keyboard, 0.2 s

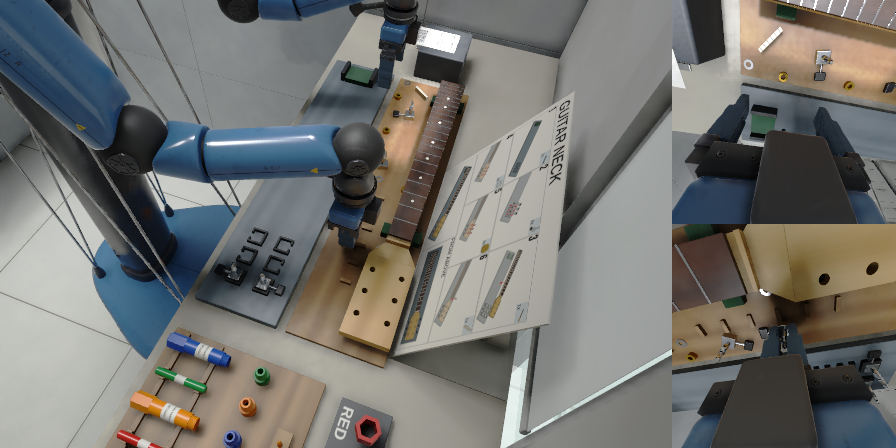R 48 706 469, 0 100 0, -37 0 -93, 13. L 145 654 884, 0 100 0, -33 0 -94, 94. Base. Camera 742, 3 82 57, 100 -3 0

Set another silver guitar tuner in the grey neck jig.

R> x13
